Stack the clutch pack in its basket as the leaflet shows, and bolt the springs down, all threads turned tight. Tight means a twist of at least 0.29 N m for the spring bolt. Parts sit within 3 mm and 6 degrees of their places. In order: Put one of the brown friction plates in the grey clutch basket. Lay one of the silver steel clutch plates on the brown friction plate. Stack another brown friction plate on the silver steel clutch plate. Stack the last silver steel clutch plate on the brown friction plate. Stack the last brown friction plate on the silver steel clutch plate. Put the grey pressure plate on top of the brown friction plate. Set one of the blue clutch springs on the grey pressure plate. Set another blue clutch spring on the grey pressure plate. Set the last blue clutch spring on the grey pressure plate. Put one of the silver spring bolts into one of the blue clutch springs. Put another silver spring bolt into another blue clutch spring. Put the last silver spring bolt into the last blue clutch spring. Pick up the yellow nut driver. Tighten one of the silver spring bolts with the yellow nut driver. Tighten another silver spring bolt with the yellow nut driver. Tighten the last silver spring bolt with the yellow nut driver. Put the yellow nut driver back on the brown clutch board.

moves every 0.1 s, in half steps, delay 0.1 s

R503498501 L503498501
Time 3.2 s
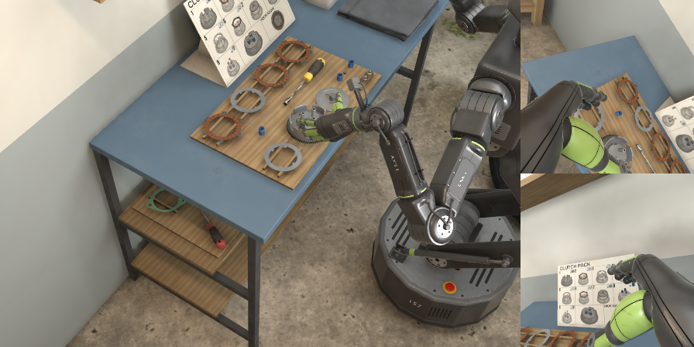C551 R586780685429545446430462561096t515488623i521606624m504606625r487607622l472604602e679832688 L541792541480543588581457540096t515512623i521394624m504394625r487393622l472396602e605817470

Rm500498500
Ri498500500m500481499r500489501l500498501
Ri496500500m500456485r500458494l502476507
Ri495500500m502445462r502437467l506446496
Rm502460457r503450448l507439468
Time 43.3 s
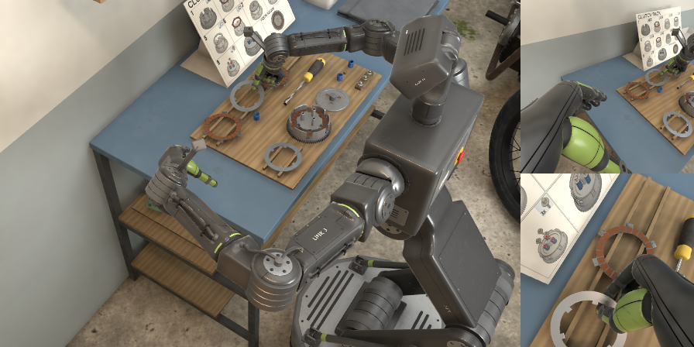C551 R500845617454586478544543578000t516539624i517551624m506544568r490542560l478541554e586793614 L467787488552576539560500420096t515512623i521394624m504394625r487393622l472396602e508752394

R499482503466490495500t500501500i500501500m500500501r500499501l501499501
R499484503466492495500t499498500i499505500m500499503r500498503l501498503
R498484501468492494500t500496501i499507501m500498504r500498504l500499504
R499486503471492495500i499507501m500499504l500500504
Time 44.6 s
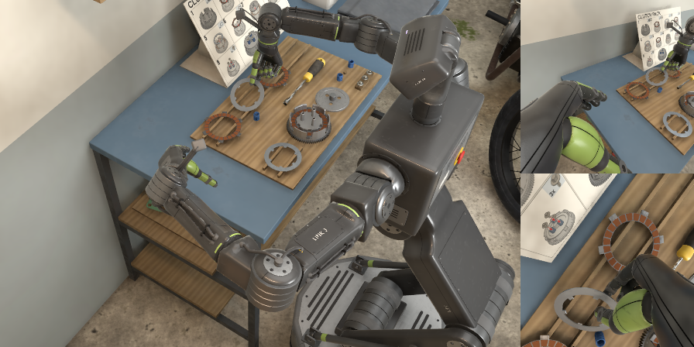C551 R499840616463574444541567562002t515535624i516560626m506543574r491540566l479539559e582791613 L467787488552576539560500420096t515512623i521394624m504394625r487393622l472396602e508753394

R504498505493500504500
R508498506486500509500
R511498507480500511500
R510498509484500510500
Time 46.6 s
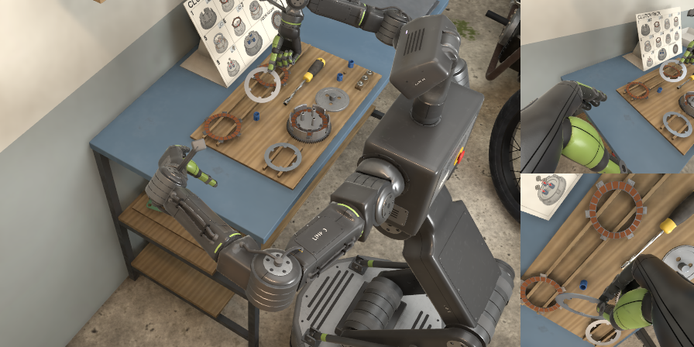C551 R513819606459551424525586544000t515541624i517552625m506544566r490540559l479540553e600790620 L467787488552576539560500420096t515512623i521394624m504394625r487393622l472396602e508752394

R593504464494484500500
R593506464494486500500
R588508466494486502500m500501499r500501499l500501499
R567518473496488501500
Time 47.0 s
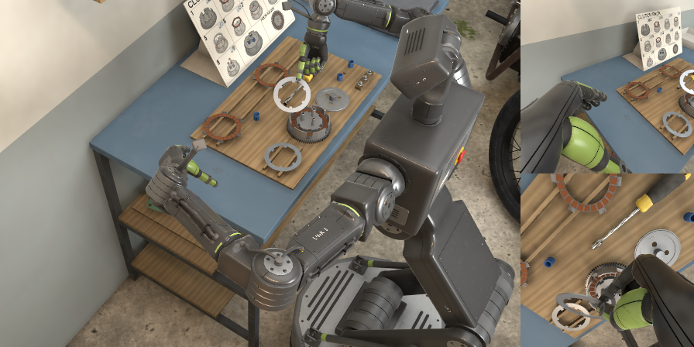C551 R534820598467548419521588543000t515541624i517552625m506544564r490541557l478541551e619791622 L467787488552576539560500420096t515512623i521394624m504394625r487393622l472396602e508752394

R541528484496492499500
R519528494
R506522498
R502512499
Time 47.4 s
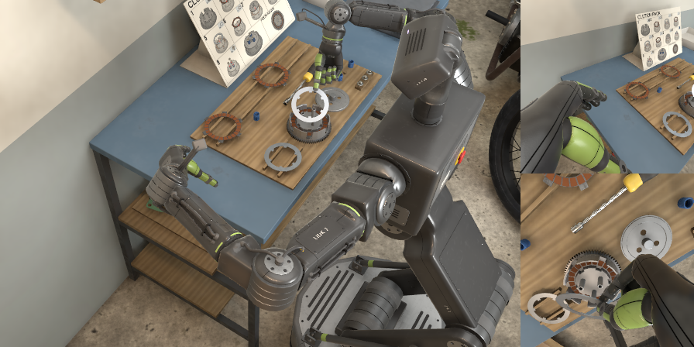C551 R544825594472546416518589542000t515541624i517552625m506545563r490542556l478542551e628791621 L468787488551577539560500420096t515512623i521394624m504394625r487393622l472396602e508752395

hold
hold
hold
R501502497503502490500
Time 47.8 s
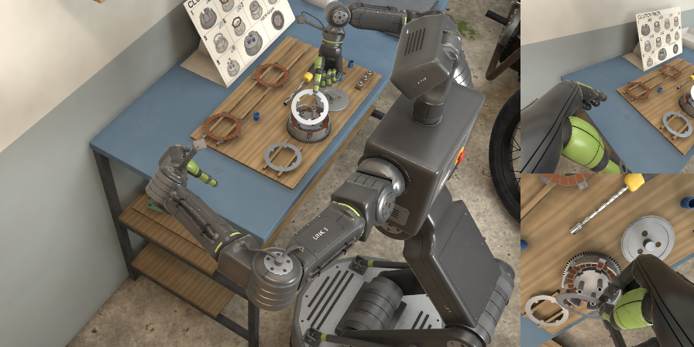C551 R544827594472546416518589542000t515541624i517552625m506545563r490542556l478542551e629791621 L467787488551577539560500420096t515512623i521394624m504394625r487393622l472396602e508752395

R501506496503504484500
R499516496501504485500
R500526500499502490500
R502530499
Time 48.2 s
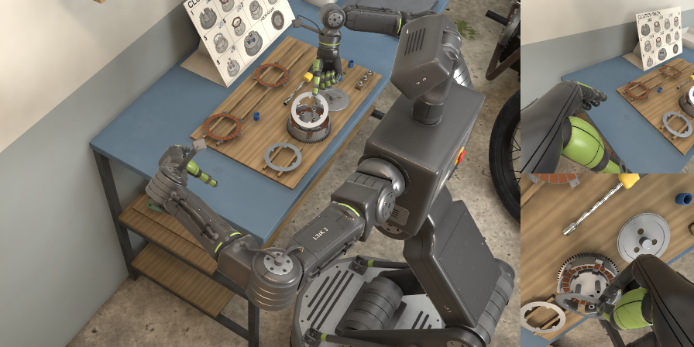C551 R543830593475549417528586542000t515541624i517552625m506545563r490542556l478542551e624793621 L467787488552577539560500420096t515512623i521394624m504394625r487393622l472396602e508752395

R504528501
R503524503504500499500
R503520503511502496500
R503516501521502493500
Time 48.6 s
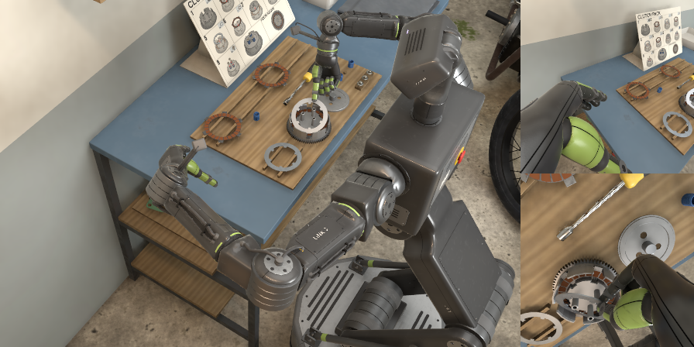C551 R544836594476552418530584545000t515542624i517552625m506545563r490542556l478542551e624795620 L468787488551577539560500420096t515512623i521394624m504394625r487393622l472396602e508752394

R503512501530500490500
R502510499532500489500
R502506499530500490500t503515494i502485493r500501500
R501504497525500492500t501505498i501495498
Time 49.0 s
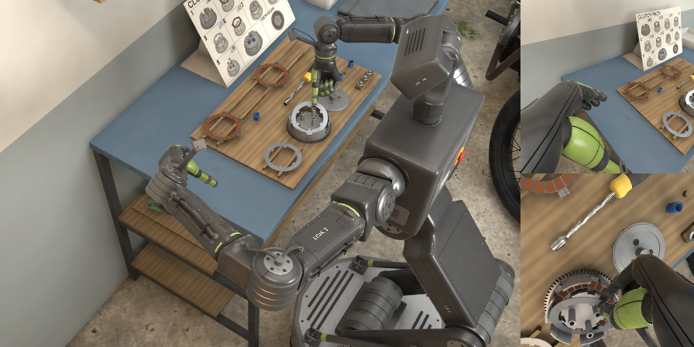C551 R544840594481571432536570562000t514542623i516553625m506545563r490542556l478542551e620795621 L467787488552577539560500420096t515512623i521394624m504394625r487393622l472396602e508752395

R501500497519500494500t500498500i500501500r500499500
R503496503517500494500t500496500i500502499r500499500
R505494509517500494500t500494500i500503499
R507490514521500493500t501483500i499515499m500500502r500500503l500498504e485484505
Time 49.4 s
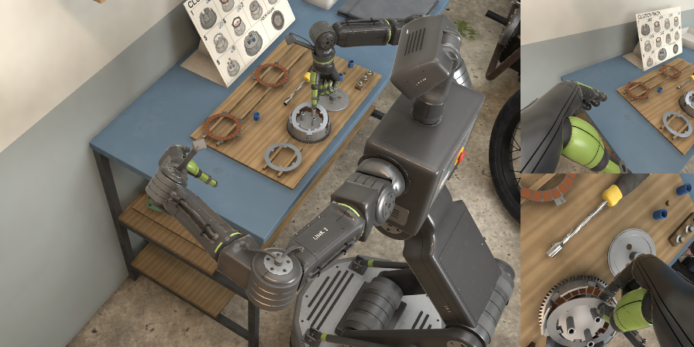C551 R544840596484580442539559571000t514538623i516556625m506545563r490542556l478542551e616794621 L467787488552577539560500420096t515512623i521394624m504394625r487393622l472396602e508752395

R507480514525500493500t501485501i499516500m500499507r500499504l500499503e481474506
R504468507529502492500t501490501i499510501m500499505r500499507l501498505e473468507
R503460497532504495500m500499507e466464505
R502462489532510502500m500500505r500500504l500500502e470460506
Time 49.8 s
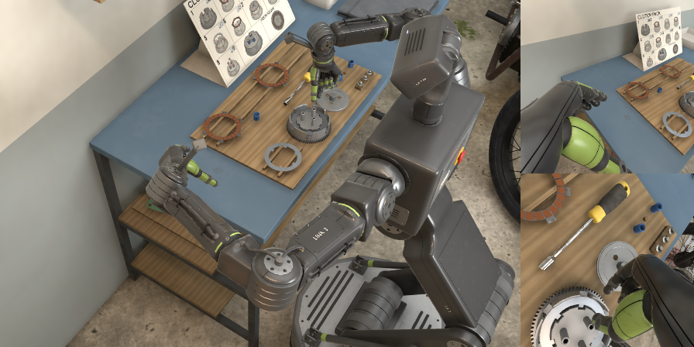C551 R545835598488591461543540581018t515524624i515570626m506543569r490540563l479539556e610788622 L467787488551577539560500420096t515512623i521394624m504394625r487393622l472396602e508752395

R502468487529514511500m500500505l500500502e480460505
R504474486527516516500r500500502l501499502e484462503
R504480486524516515500l501499503e482468502
R502484489518512511500e481478500
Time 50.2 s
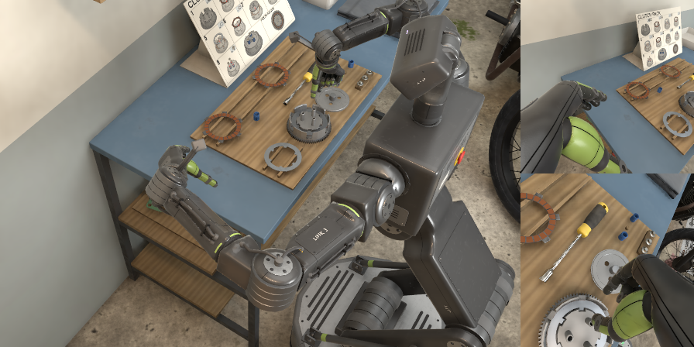C551 R545830596477595480548529583017t515524624i515570626m506543574r490540565l479539558e608781623 L467787488552577539560500420096t515512623i521394624m504394625r487393622l472396602e508752395

R502488493513508506500e485486499
hold
hold
hold
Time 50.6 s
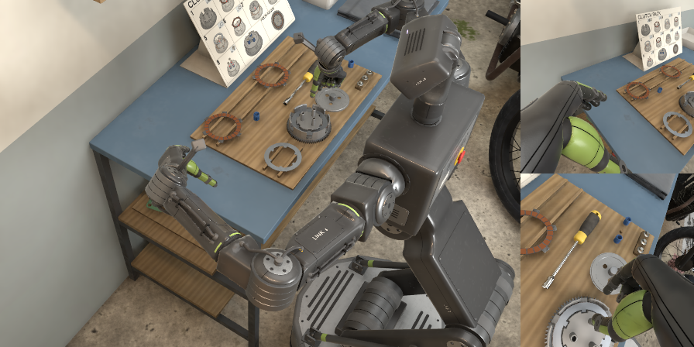C551 R544828595473596489551524582017t515524624i515570626m506543574r490540566l479539559e605778623 L467787488552576539560500420096t515512623i521394624m504394625r487393622l472396602e508752395

hold
R496498514503500503500e503486501
R488498532508502506500e505480502
R475498555514502510500e510484503
R464498574520502514500e506494500
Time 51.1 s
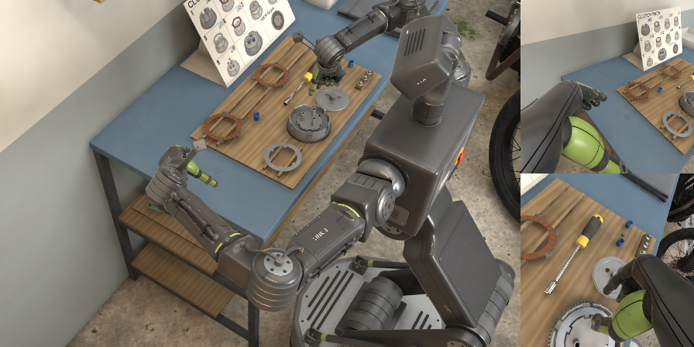C551 R542828600470595493551522583017t515524624i515570626m506543574r490540566l479539559e606775623 L467787488552576539560500420096t515512623i521394624m504394625r487393622l472396602e508752395

R461498583522504516500e509500501
R460500586524504515500e504502501
R459506584524504515500e500512500
R460514581525504517500
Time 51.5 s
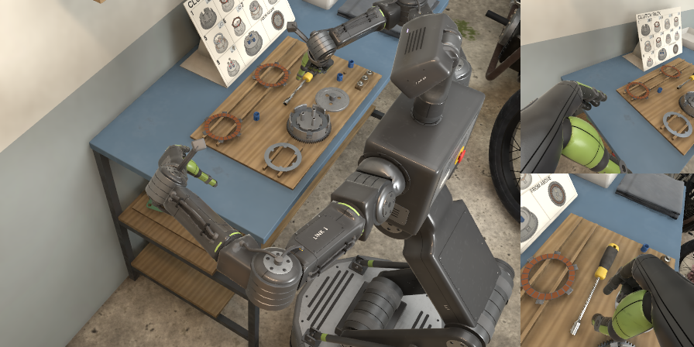C551 R534828616461592508551515584017t515524624i515570626m506543574r490540566l479539559e606775623 L467787488551577539560500420096t515512623i521394624m504394625r487393622l472396602e508752394

R463528578523504518500
R466538573523504518500
R470552565522504516500
R473554556522504514500
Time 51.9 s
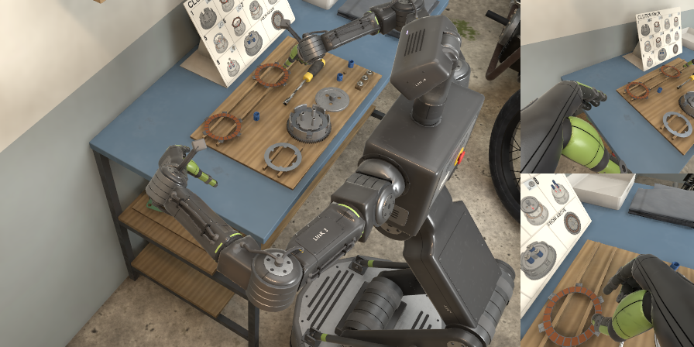C551 R524835636451583526553505585017t515524624i515570626m506543574r490540566l479539559e605781623 L467787488551577539560500420096t515512623i521394624m504394625r487393622l472396602e508753394

R480542541517504511500
R489524525509502508500e496530493
R495510510504500505500
hold
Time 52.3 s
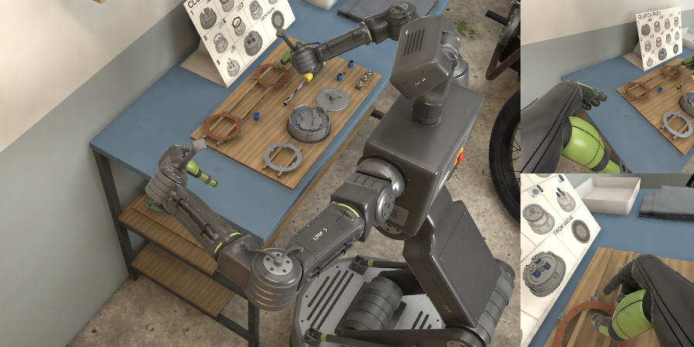C551 R520843644447577535554500584017t515524624i515570626m506543574r490540566l479539559e603787621 L467787488552577539560500420096t515512623i521394624m504394625r487393622l472396602e508752394

hold
hold
R503512508e501514497
R505524515500502500500e504526494
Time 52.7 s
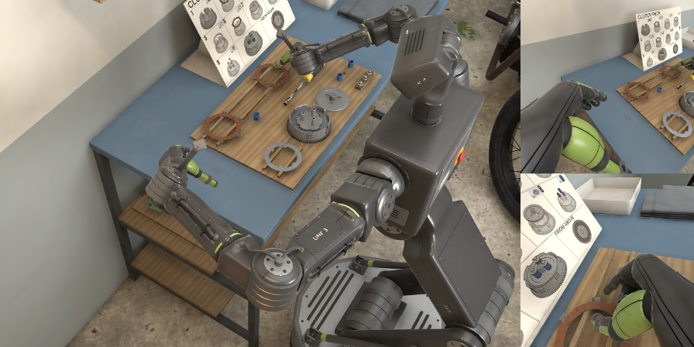C551 R520844645446577535554500584017t515524624i515570626m506543574r490540566l479539559e603788621 L467787488551577539560500420096t515512623i521394624m504394625r487393622l472396602e508753394

R506536517e502528493
R503538516t500505500i500494500e504528492
R503530509e504528492
R503518503t500505500i500494500e500520494
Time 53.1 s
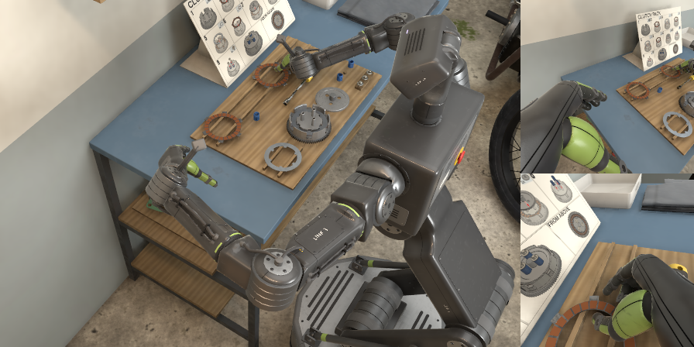C551 R521852648447577535555500583012t515527624i515566626m506543574r490540566l479539559e604794619 L467787488551577539560500420096t515512623i521394624m504394625r487393622l472396602e508752394

R502508499t499504500i500493500
Rt499504500i500494500
Rt500504500i501492499
Rt500505500
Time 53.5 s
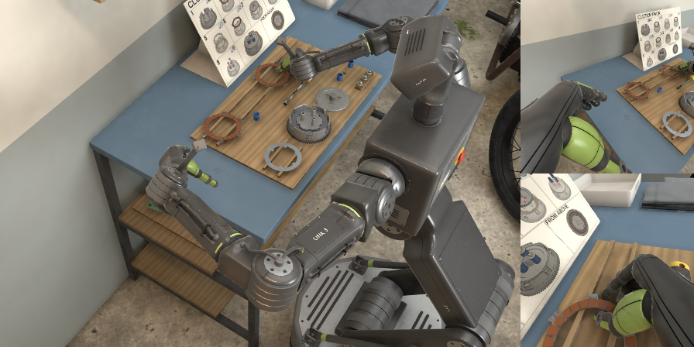C551 R521852648446576536555500583005t516531625i516560626m506543574r490540566l479539559e604795619 L468787488552576539560500420096t515512623i521394624m504394625r487393622l472396602e508752395

Rt499505500
Rt499501500i500499500
Rt499504498i500495498m500500499
Rt500508497i502490497m500500497r500500497l500501498
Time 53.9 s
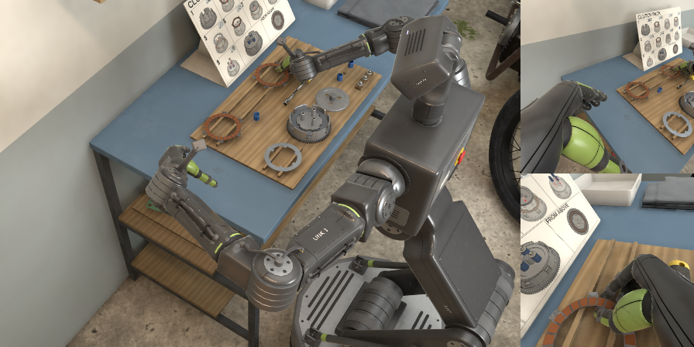C551 R520852647446576535555500584002t516533625i516557626m506543574r490540566l479539559e604795619 L467787487552576539560500420096t515512623i521394624m504394625r487393622l472396602e508752395

Rt500511496i502488496l501500497
R503498501495500498500t499510497m500500497l501500497
R503494501489498498500t499507498m500500497r500500497l501500497
R501486502480494496500t499505499i500497499m500500497
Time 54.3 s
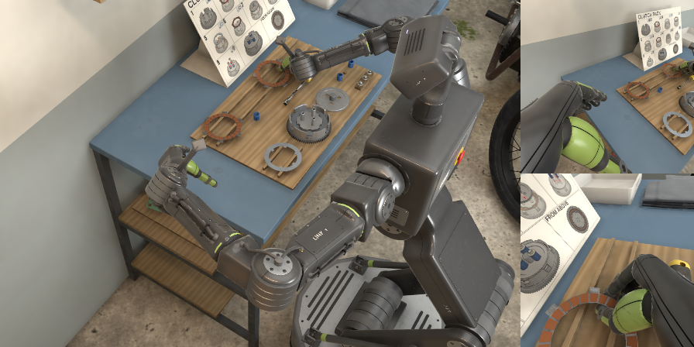C551 R520853648447579532555503584000t516538623i517550623m506543570r491540562l480539556e604795619 L467787488551577539560500420096t515512623i521394624m504394625r487393622l472396602e508752394

R498482501473492495500t500502500i500499500m500500497r499500497l500500498
R498478501468490494500t500501500i500499500m500500497r499500497l500501498
R498478501466490495500i500499500r500501498
R498480501466490495500i500500499m500501499l500501499
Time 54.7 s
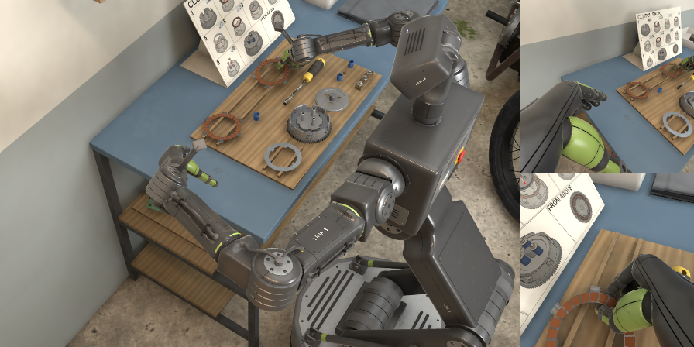C551 R520849647449585510549520585000t516538623i517551624m507544567r490541559l479540553e607791621 L467787488551577539560500420096t515512623i521394624m504394625r487393622l472396602e508752394

R499480503466492493500i500501500r500501500l500500501
R498482501466490493500m500500501r499501501
R496482501466490495500i500499500
R496482501466490495500t500502500
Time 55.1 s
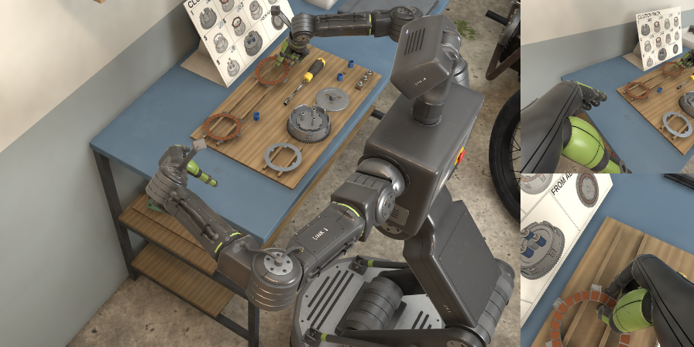C551 R519846646452587487546537581000t516538623i517552624m507544567r490541559l479540554e606788622 L467787488551577539560500420096t515512623i521394624m504394625r487393622l472396602e508752394

R498482501466492493500
R498482501466492493500t499500500i500501500m500500502r500499501l500500501
R496484501468490494500t499498500i499505501m500501503r500498503l500499503
R498484501468490494500t499496501i499507501m500501504r500498504l500499504
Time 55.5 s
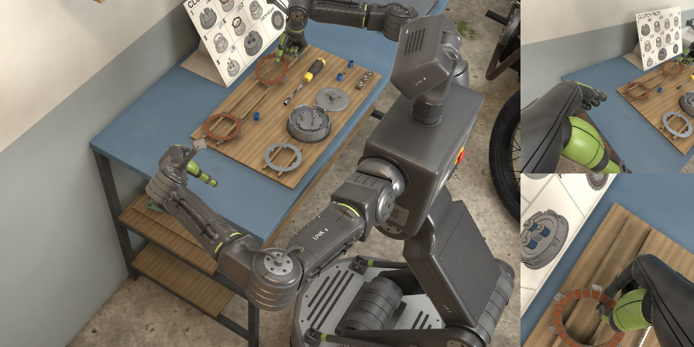C551 R518842645459582460542556571000t515538624i516554625m507544569r490541561l478540555e600786621 L467787488551577539560500420096t515512623i521394624m504394625r487393622l472396602e508752394

R497484499471492495500m500501503l501499504
R499490498480494496500r500500502l501500502
R499492498487496498500m500500502r500500502l501500501
hold
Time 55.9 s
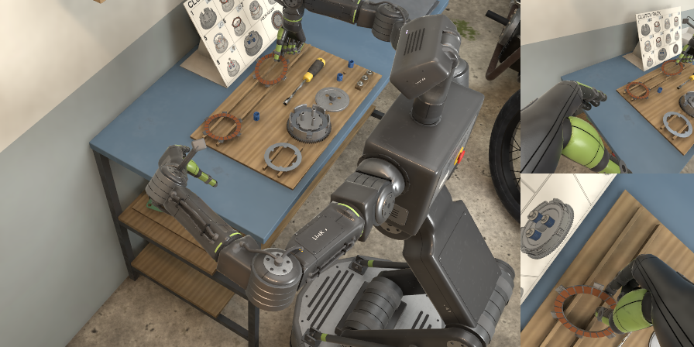C551 R517840645463575445541567562002t515535625i516559625m507545572r490540565l479539559e593785619 L467787488551577539560500420096t515512623i521394624m504394625r487393622l472396602e508752394

Rm500499501r500501501
Rm500499501
hold
hold
R505498502496500501500
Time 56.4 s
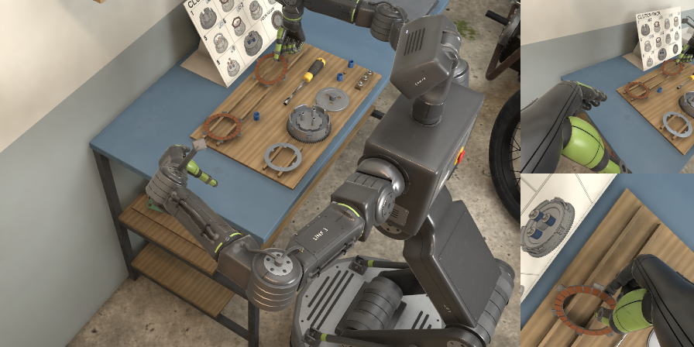C551 R517840645463574444541567562002t515535625i516559625m507544574r490540566l479539559e593785619 L467787488551577539560500420096t515512623i521394624m504394625r487393622l472396602e508752394

R506498504493500504500
R506496506486500509500
R509496508483500512500
R509496508484500510500
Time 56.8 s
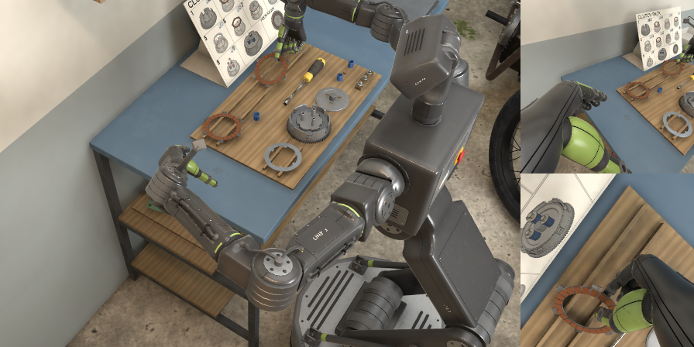C551 R518839646459567438537574556002t515535625i516559625m507544574r490540566l479539559e593786619 L467787488552577539560500420096t515512623i521394624m504394625r487393622l472396602e508752394

R508496506488500508500t500506500i500495500
R505500502
R505502502t500506500i500495500
R503502501t500505500i501494500
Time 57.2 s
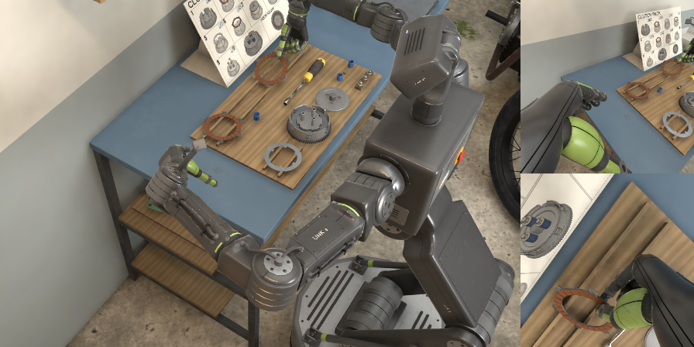C551 R519839647457562434534579552000t515539625i516556626m507544574r490540566l479539559e593786619 L467787488551577539560500420096t515512623i521394624m504394625r487393622l472396602e508752394

R502498499t501505498i501495498
R498484494498500501500t501509496i502491496m500500497r500500498l500501498
R496464489495500504500t501513495i502489495r500500497l501500497
R493442479491500505500m500500497l501500497e504480505
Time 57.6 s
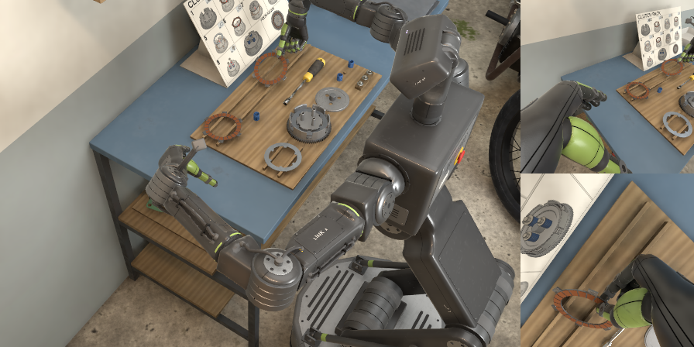C551 R518836645456560433533580550000t515541624i517554625m507544572r490540564l479539558e594785619 L467787488552577539560500420096t515512623i521394624m504394625r487393622l472396602e508752394

R496428470487500506500m500500497r500500497l501500498e511474509
R507434451488496508500t502511496m500500497r500500497l500500498
R527452436491494505500m500500497l500500498
R542470424492494503500m500500497r500500497l500500498
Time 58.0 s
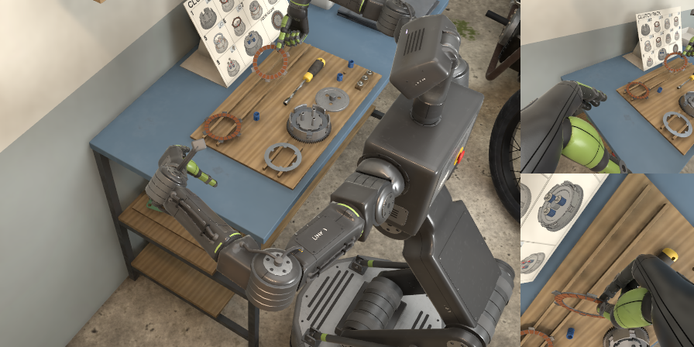C551 R519823635455553428529585545000t514541624i517554625m507544568r490540561l479539555e602783622 L467787488552576539560500420096t515512623i521394624m504394625r487393622l472396602e508753394

R552482417494494502500
R557490413494492502500m500500497r500501497l500501498
R556492411494492502500
R554494412494492500500m500500497l500501498
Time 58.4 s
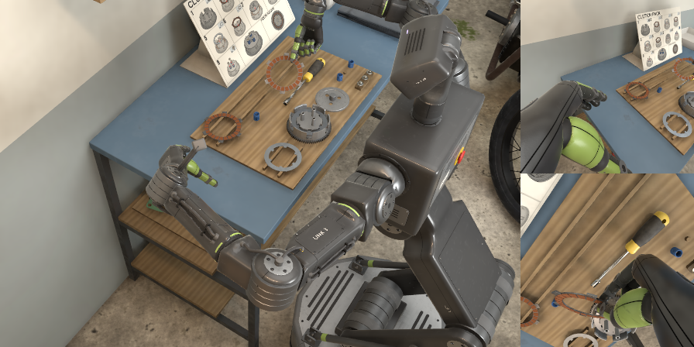C551 R530820617458550425526586543000t514541624i517554625m507544565r490541557l478540552e618784623 L468787488552577539560500420096t515512623i521394624m504394625r487393622l472396602e508752394

R554498412494492500500
R555502414494492502500m500501498r500501499l500501499e558488497
R552508419494492502500
R538518438496494501500
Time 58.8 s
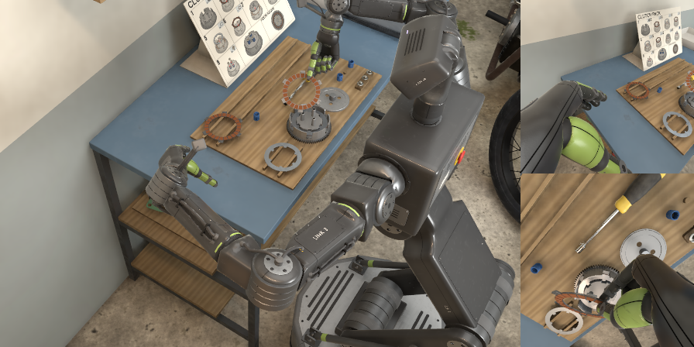C551 R542820598461547421523588542000t514541624i517554625m507545562r490542556l478541551e631783623 L468787488552577539560500420096t515512623i521394624m504394625r487393622l472396602e508752395

R524528460496496499500t503512496r499502499
R511528483
R505522496498498501500
R503512501
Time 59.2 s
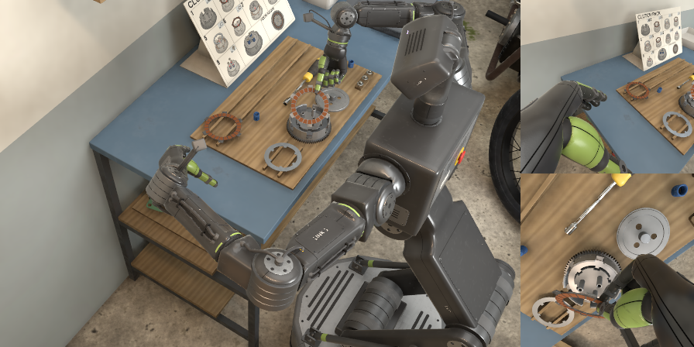C551 R545826593463546419522589540000t515541624i517554625m507545562r490543556l478542551e634784622 L467787488552577539560500420096t515512623i521394624m504394625r487393622l472396602e508752395

hold
hold
hold
hold
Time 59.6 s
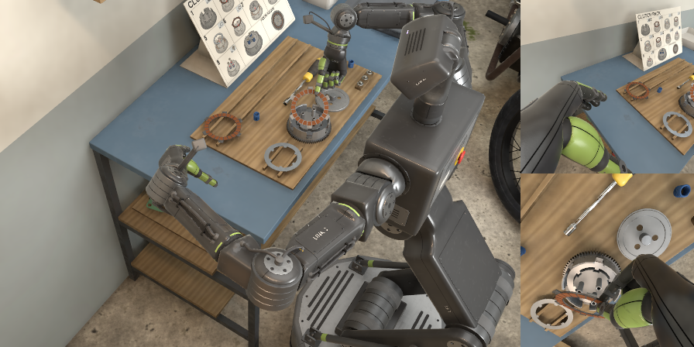C551 R545827593463546419522589540000t515541624i517554625m507545562r490543556l478542551e634784622 L467787488551577539560500420096t515512623i521394624m504394625r487393622l472396602e508752395

hold
R499498498
hold
hold
hold
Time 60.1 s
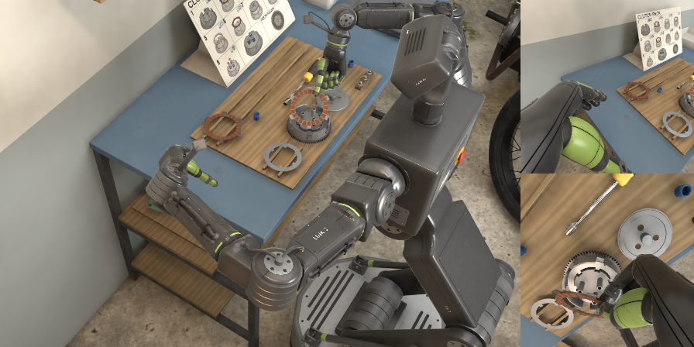C551 R544827593463546419522589540000t515541624i517554625m507545562r490543556l478542551e633784622 L467787488551577539560500420096t515512623i521394624m504394625r487393622l472396602e508752395

R502500499499502492500
R502506499497502484500
R501516497494502483500
R502524499494502487500
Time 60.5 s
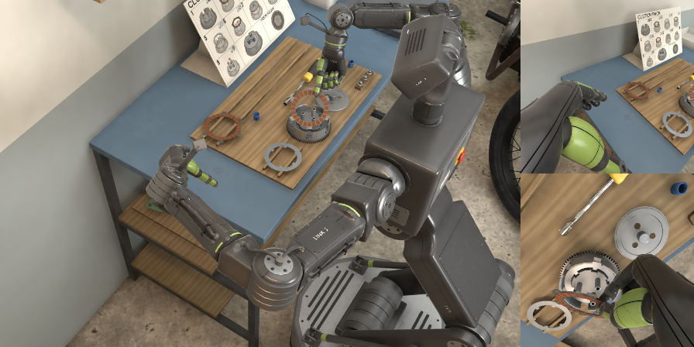C551 R545828593466547419529588539000t515541624i517554625m507545562r490543556l478542551e631785622 L468787488551577539560500420096t515512623i521394624m504394625r487393622l472396602e508752395

R503528501
R504528501497500499500
R504524501503500497500
R503520503513500494500
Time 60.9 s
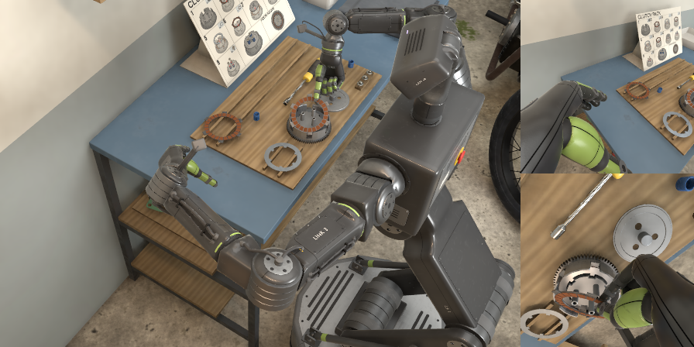C551 R545835593468547418533587537000t515541624i517554625m507545562r490543556l478542551e629788622 L468787488551577539560500420096t515512623i521394624m504394625r487393622l472396602e508752395

R501516504524502490500
R503514501531502485500
R503510501531500485500
R502508499527500486500t502509497i501492497
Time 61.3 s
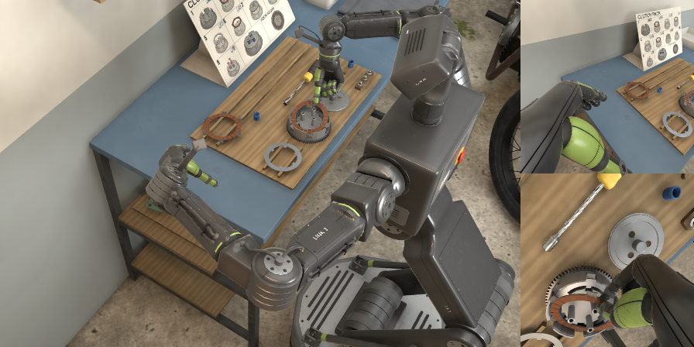C551 R545839594473565429541574552000t515542624i517555625m507545562r490543556l478542551e624788622 L467787488551577539560500420096t515512623i521394624m504394625r487393622l472396602e508752395

R501504497521500488500t501503499i500497499
R501500497516500490500t500499500i500500499
R504496505516500492500t500496500i500502499
R508494510518500492500t501494500i500503499
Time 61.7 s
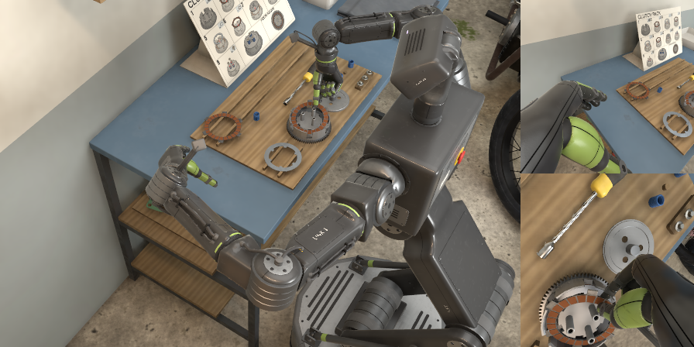C551 R545840595478576439547563562000t514539624i516557625m507545562r490543556l478542551e619788623 L467787488552577539560500420096t515512623i521394624m504394625r487393622l472396602e508752395

R511486513520500491500t501483500i499514500m500499505r500498504l501499504
R508478512523500488500t501485500m500499504r500499503l500499503
R505468502528502488500t500490500i499508500m500499508r500498507l501498506
R500460494532502493500i500501500m499500506r500499504l500500503e461470503
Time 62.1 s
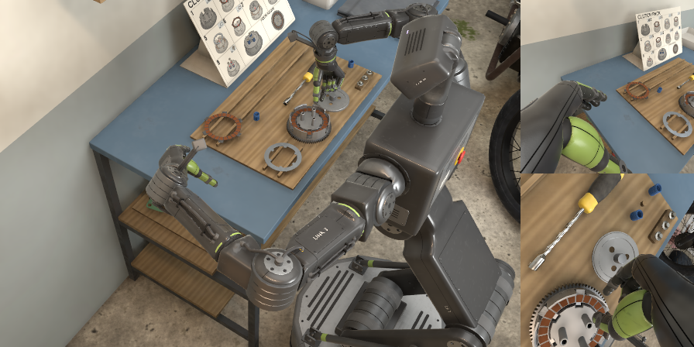C551 R547837597484586451551550570017t515525624i515570625m507544566r490542559l478540554e616787623 L468787488551577539560500420096t515512623i521394624m504394625r487393622l472396602e508752395

R500462487535504503500m499500506r500500504l500500503e470460504
R502470487535506509500m500500502r500500502l500500502e479454505
R502478487532506514500t500501500m500500502r500500502e479464501
R502478487529506516500m500500502r500500502e481470500
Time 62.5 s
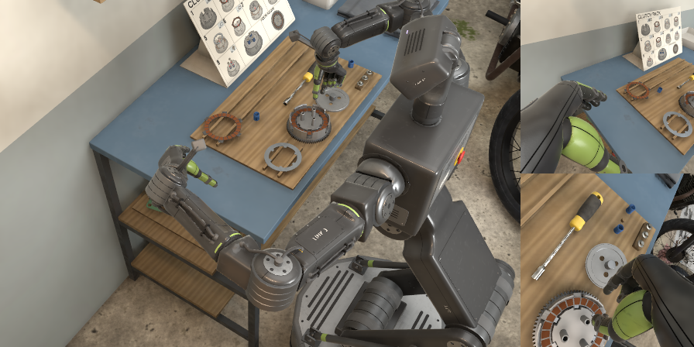C551 R546830596478595478552530580018t515524624i515570625m506544573r490541564l478540558e608777623 L467787487552576539560500420096t515512623i521394624m504394625r487393622l472396602e508752394

R501484491521506512500l501500501e483476500
R502492495513504506500r500499501e484486497
R501494497507502502500e492488501
hold
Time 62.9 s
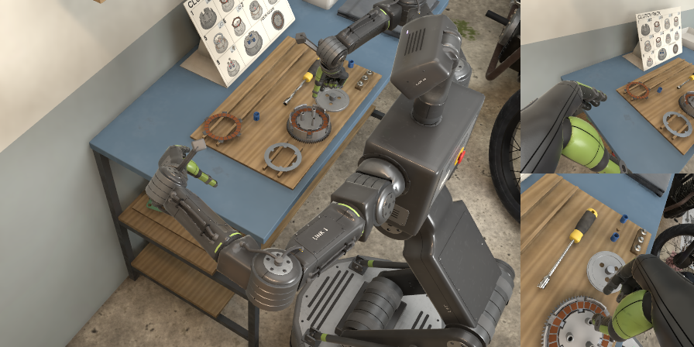C551 R546828595472596490553524581017t515524624i515570625m506543574r490540566l479540559e605773623 L467787488552576539560500420096t515512623i521394624m504394625r487393622l472396602e508752395

hold
hold
Rl500499500
B500506500
B500515500
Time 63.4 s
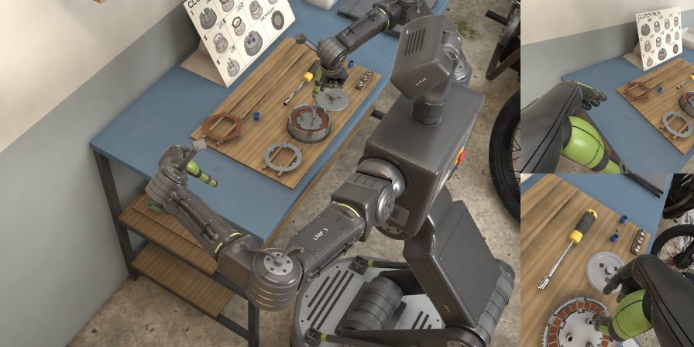C551 R546828595472596490553524581017t515524624i515570625m506543574r490540566l479539559e605773623 L467787488551577539560500420096t515512623i521394624m504394625r487393622l472396602e508752395

B500526500
B500536500
B499545500
B499551499
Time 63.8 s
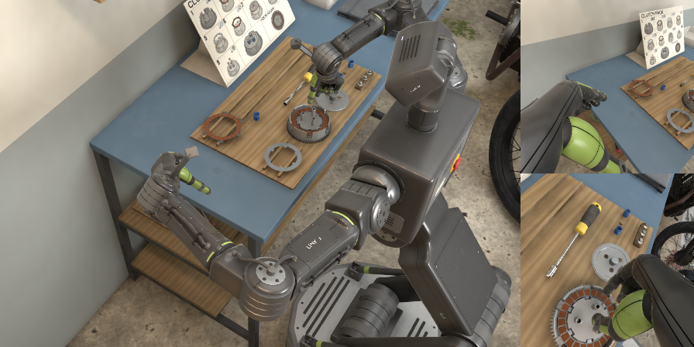C551 R540828585472596490553524581017t515524624i515570625m506543574r490540566l478539559e596773610 L461787478551577538560500420096t515512623i521394624m504394625r487393622l472396602e500753382

B500556499
B500559500
B499560500
B499558500
